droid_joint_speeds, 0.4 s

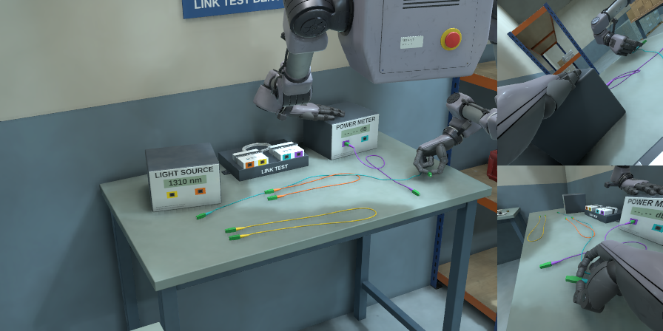R joints -6 19 93 70 -97 -46, 276 -224 19, -55 30 -78, 46 89 2, 0, tips 14 35 108, 21 54 110, 5 45 62, -12 44 55, -28 40 50. L joints 39 -4 45 58 -82 -94, 572 33 75, 3 -41 -91, -3 91 -41, 29, tips 56 -104 74, 30 -143 97, 5 -153 102, -20 -145 98, -44 -122 85. Torso joints 606. Base. Camera -1243 591 789, 90 -16 -40, -18 -98 -3

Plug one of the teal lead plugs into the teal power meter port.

[0.07, -0.03, 0.09, -0.05, 0.00, 1.25, 1.00, 0.002, 0.007, -0.005, 0.000, -0.008, -0.005, 0.000, 0.000, 0.000, 0.000, -0.002, -0.001, 0.000, 0.000, 0.000, 0.00, 0.00, 0.00, 0.00, 0.00, 0.00, 0.85, 0.000, 0.000, 0.000, 0.000, 0.000, 0.000, 0.000, 0.000, 0.000, 0.000, 0.000, 0.000, 0.000, 0.000, 0.000, 0.000, 0.000, 0.000, 0.000]
